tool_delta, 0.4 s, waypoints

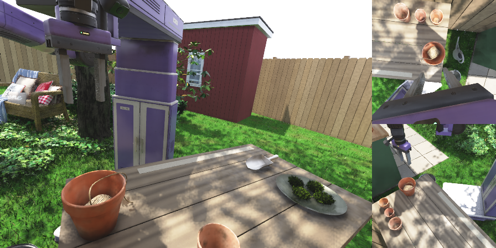R -223 78 394, 0 100 0, -66 0 -76, 55. Camera 415, 3 30 96, 100 -9 0

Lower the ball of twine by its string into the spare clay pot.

R497500494500500500500
